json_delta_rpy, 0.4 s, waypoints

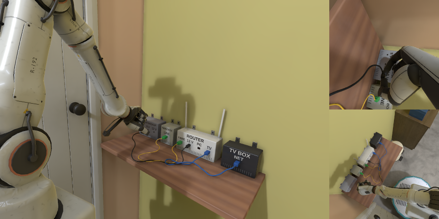R 655 21 887, 57 -51 -64, 67 75 0, 0, tips 23 52 154, 28 80 157, 9 64 89, -15 61 80, -32 60 72. Base. Camera -111 -432 1228, 88 41 -23, 44 -90 5

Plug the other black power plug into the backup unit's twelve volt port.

{"arm": {"position": {"x": 4.1, "y": 7.1, "z": 10.3}, "rotation": {"roll": 0.3, "pitch": 0.0, "yaw": 12.7}, "thumb": {"thumb_x": 4.1, "thumb_y": 20.8, "thumb_z": -11.8}, "index": {"index_x": 2.3, "index_y": -21.8, "index_z": -14.1}, "middle": {"middle_x": 0.0, "middle_y": -0.3, "middle_z": 0.4}, "ring": {"ring_x": 0.4, "ring_y": -0.4, "ring_z": -0.8}, "little": {"little_x": 0.6, "little_y": 0.0, "little_z": 0.2}}, "base": {"forward": 0.1, "left": 0.0, "turn_left": 0.0}}
